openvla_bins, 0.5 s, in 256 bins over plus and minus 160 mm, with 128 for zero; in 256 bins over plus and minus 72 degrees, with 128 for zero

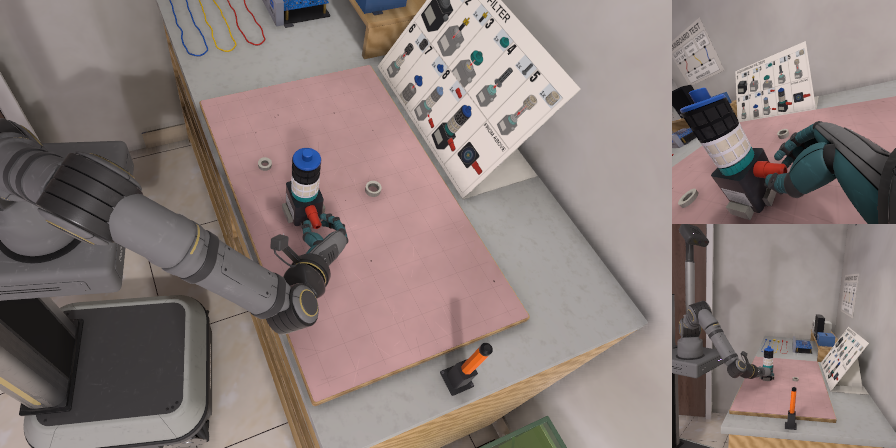R -35 -2 933, -36 -48 80, 93 -25 27, 19, tips 12 23 105, 18 55 105, 3 55 106. Camera 856, 9 -54 -84

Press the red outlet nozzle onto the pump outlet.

146 154 88 128 128 128 191 128 115 127 128 140 128 128 141 127
